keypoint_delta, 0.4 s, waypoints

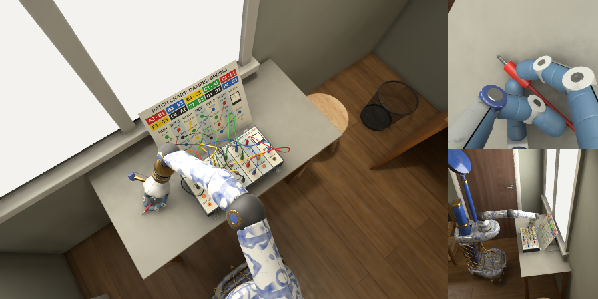R -264 988 173, -39 77 -50, 47 63 61, 18, tips 0 28 102, 11 -5 142, -10 -4 142. Base. Camera 995, 1 93 37, 100 -1 0

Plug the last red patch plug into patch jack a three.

R499487498509511510494491490t500501500i483502493m517503494 B500500500
